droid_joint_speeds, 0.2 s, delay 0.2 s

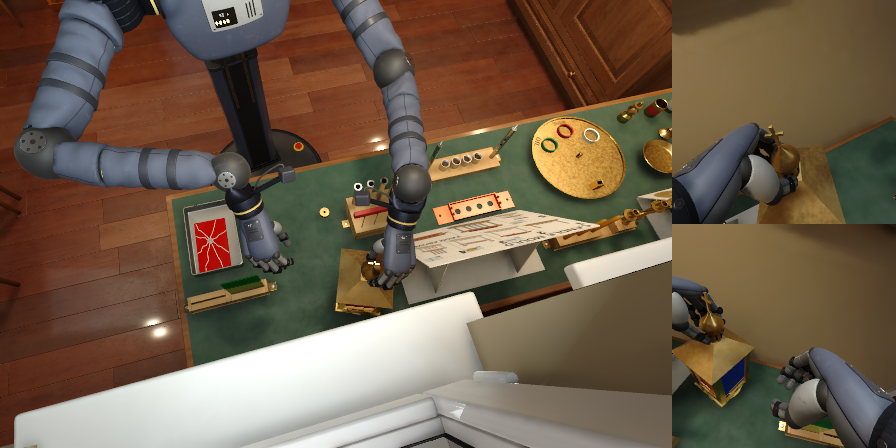R joints 80 40 -89 103 43 -67 101, 614 -113 267, 13 33 -93, 93 -36 0, 22, tips 16 28 124, 22 65 125, 4 65 125, -13 65 121, -28 68 109. L joints 63 11 -46 54 56 -56 18, 734 33 253, -3 -38 -93, -97 25 -7, 20, tips 16 -28 124, 21 -66 125, 5 -61 123, -12 -59 122, -27 -61 109. Torso joints 810. Camera 858 -156 1074, -29 19 -94, 45 89 4

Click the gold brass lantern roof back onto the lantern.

[0.00, 0.01, 0.00, 0.02, 0.00, -0.01, 0.01, 0.77, 0.000, 0.000, 0.000, 0.000, 0.000, 0.000, 0.000, 0.000, 0.000, 0.000, 0.000, 0.000, 0.000, 0.000, 0.000, -0.01, 0.02, 0.00, 0.05, -0.01, -0.01, 0.03, 0.95, 0.000, 0.000, 0.000, 0.000, 0.000, 0.000, 0.000, 0.000, 0.000, 0.000, 0.000, 0.000, 0.000, 0.000, 0.000, -0.001]
